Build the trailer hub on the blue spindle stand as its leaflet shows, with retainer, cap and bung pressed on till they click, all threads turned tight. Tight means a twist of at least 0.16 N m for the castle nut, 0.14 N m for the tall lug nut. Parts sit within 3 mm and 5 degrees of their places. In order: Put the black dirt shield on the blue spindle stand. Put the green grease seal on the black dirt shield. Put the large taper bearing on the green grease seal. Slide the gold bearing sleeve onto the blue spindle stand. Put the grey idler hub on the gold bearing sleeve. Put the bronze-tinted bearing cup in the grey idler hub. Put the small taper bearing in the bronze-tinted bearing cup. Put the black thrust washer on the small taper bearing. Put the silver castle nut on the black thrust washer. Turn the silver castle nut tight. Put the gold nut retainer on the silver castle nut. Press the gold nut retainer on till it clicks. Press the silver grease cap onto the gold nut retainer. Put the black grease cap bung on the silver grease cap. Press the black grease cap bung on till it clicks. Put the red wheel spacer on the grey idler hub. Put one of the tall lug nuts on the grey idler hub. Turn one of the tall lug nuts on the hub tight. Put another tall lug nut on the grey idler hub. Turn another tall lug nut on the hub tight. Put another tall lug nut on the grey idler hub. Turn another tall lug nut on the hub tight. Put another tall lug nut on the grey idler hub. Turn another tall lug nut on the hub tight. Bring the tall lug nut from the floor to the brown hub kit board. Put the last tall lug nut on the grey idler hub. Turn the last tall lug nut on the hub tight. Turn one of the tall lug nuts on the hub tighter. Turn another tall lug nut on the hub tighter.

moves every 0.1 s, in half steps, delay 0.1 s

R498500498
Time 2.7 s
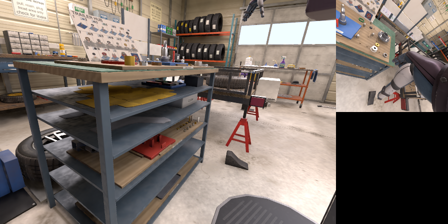C518 R612440493500600500440500580081t513490603i518589604m503590605r489590602l476588586e686412449

R498494498
R498484498e502486500
R498474498e500476500
R498478498e502476498
R498490498e502492498
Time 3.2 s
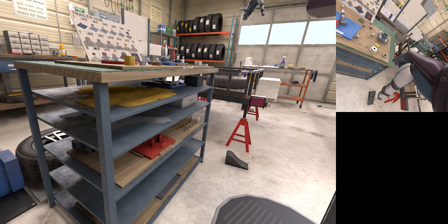C518 R612437493500600500440500580081t513490603i518589604m503590605r489590602l476588586e686410449

hold
hold
hold
hold
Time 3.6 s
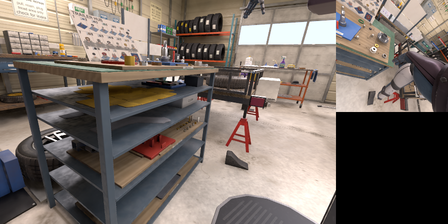C518 R612436493500600500440500580081t513490603i518589604m503590605r489590602l476588586e686408449

B501500502
B506501510
B515503523
B524505537
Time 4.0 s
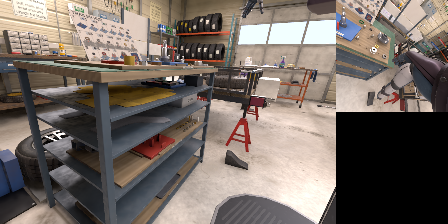C518 R609436493499600500438500579081t513490603i518589604m503590605r489590602l476588586e685408450

B533507550
R491502504 B539508560
B545510569
B548511575
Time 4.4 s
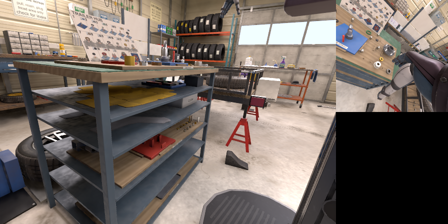C518 R577436500500600500428500569081t513490603i518589604m503590605r489590602l476588586e662408467

B551512580
B550512579
B550511577
B547510572
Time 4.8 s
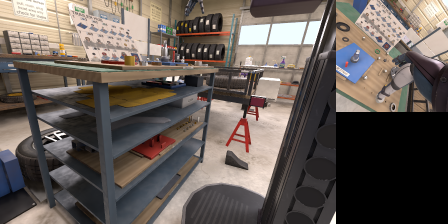C518 R528436501500600500414500551081t513490603i518589604m503590605r489590602l476588586e619408487

B543509566
B536508556
B529506545
B520504532
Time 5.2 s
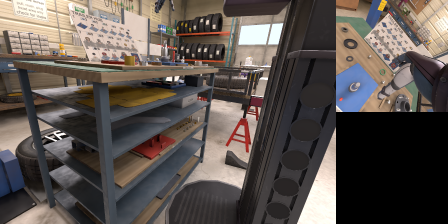C518 R489436493500600500406501535081t513490603i518589604m503590605r489590602l476588586e580408496

B511502517
hold
hold
hold
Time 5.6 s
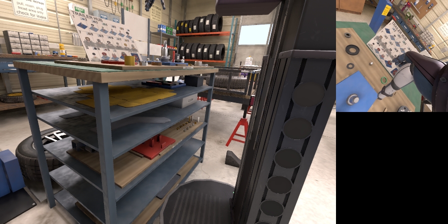C518 R480436490500600500405500531081t513490603i518589604m503590605r489590602l476588586e567409498

hold
hold
hold
Ri501500500r500493501l500499501
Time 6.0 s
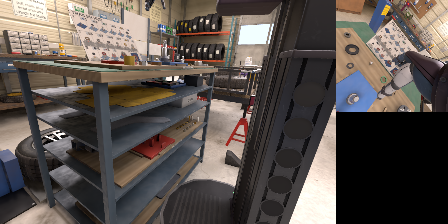C518 R481436490500600500405500531081t513490603i518589604m503590605r489590602l476588586e567408498

Rm501500500r500468497l501483506
Ri502500500m502500500r501447475l505457499
Rr502456458l506448476
Rr501479462l504466460
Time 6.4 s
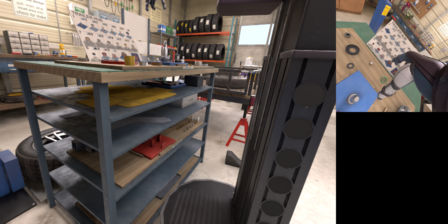C518 R481436490500600500405500531081t513490603i519589604m505590605r491544588l480555590e567408498

Rr500497480
Rr500500492l500501485
Rr501500496
Rr501500498
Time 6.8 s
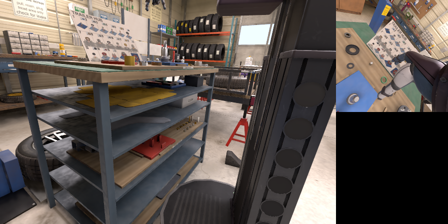C518 R481436490500600500405500531081t513489603i520589604m505590605r491534557l482533552e567408498

R498498491496502501500r500500499l501500499
R492496478487504503500r500500499
R486492462476506507500
R481488447465508509500
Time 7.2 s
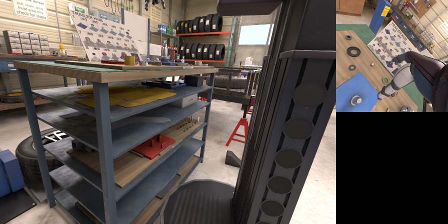C518 R479436487498600492406501533081t513489603i520589604m505590605r492534556l482533550e566408498

R476482433453512510500
R473476418441518510500e492490498
R471468408428522509500e491484496
R471456400417526507500e491482496
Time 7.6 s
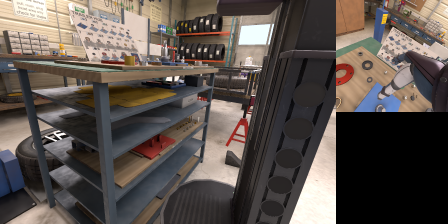C518 R475432474490593464408506540081t513489603i520589604m505590605r492534556l483533550e565407497

R470444393406530500500e486486497
R468432393395534494500e482486496
R466418394383538485500e481482494
R465408405374542477500e481482494
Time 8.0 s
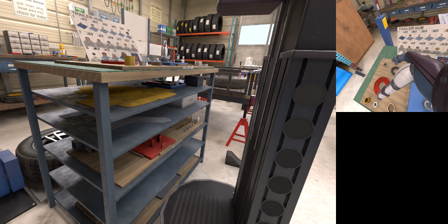C518 R468420453478555420418534546081t513489603i520589604m505590605r492534556l483533550e562403496

R462402418366544465500e479480493
R459400436358544455500e475482493
R452404455353544444500e473480490
R448414475348544435500e473480490
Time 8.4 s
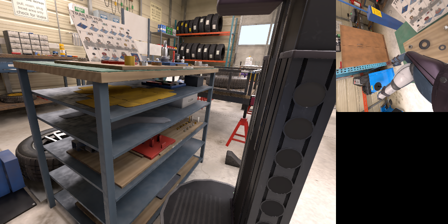C518 R460400439457484411442580514081t513489603i520589604m505590605r492534556l483533550e557399495

R445430490346544428500
R443452506345542422500
R441476516342542417500
R444502523342542415500
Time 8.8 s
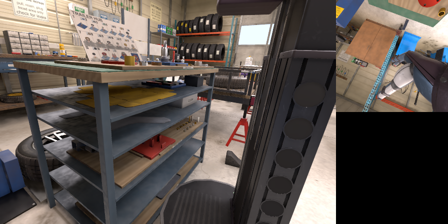C518 R449386439420450468476576440081t513489603i520589604m505590605r492534556l483533550e552394493

R450526522345544413500
R461546518348546416500
R471562512352548417500e471482483
R482574506362552421500e473480482
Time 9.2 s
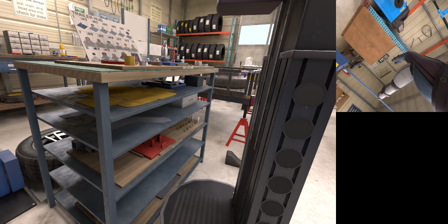C518 R439393446403502526474501403081t513489603i520589604m505590605r492534556l483533550e545391490

R494582499371554425500e476480480
R508584491382558430500e475486482
R517584487392562434500e477486485
R524580483403564438500e477486485
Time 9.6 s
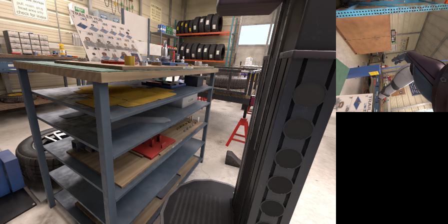C518 R439411446432568526432454443081t513489603i520589604m505590605r492534556l483533550e540388487

R531574480416562443500e479488485
R535564481429560448500e481490486
R537556481441556452500e483492486
R535546481452552459500e484492488
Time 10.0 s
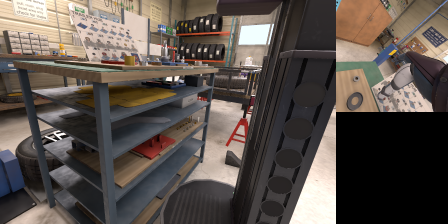C518 R446426443468595501405468500081t513489603i520589604m505590605r492534556l483533550e536386484

R532538482462544465500e486494489
R528530486471536471500
R523524489478528477500
R516514491487520485500
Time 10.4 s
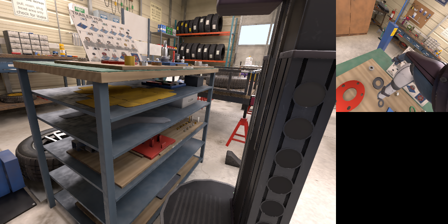C518 R452433439487598483405493532081t513489603i520589604m505590605r492534556l483533550e533385482

R510506494493510492500
hold
R501500496
R500500498500500500500
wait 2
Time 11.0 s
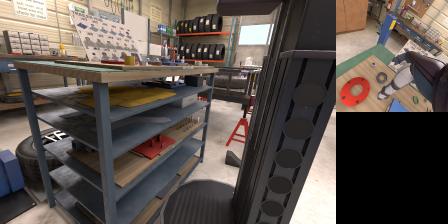C518 R454435438491597479408500538081t513489603i520589604m505590605r492534556l483533550e532384481

hold
R501498496
R501498494
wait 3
R489520504
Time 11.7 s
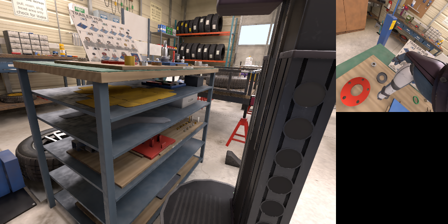C518 R454434438491597479408500538081t513489603i520589604m505590605r492534556l483533550e532384481

R477544511
R463572521
R455586527e462540504
R453592529
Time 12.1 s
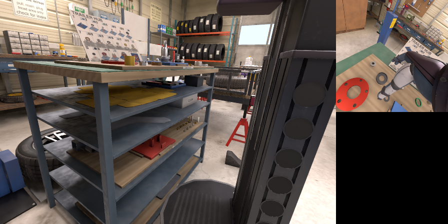C518 R449444441491597479408500538081t513489603i520589604m505590605r492534556l483533550e529388482

R453594529e459558508
R453594529500500500500e459572510
R452596531
R453594529
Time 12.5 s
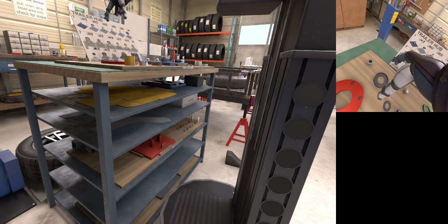C518 R440461447492597479408501538081t513489603i520589604m505590605r492534556l483533550e521398483

R455596527
R463598521
R472602516e466560488
R484590509
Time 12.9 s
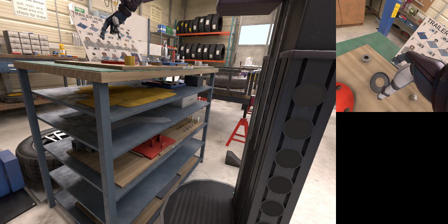C518 R432483453492597479408501538081t513489603i520589604m505590605r492534556l483533550e513413482

R493574503
R498542498
R501516496
hold
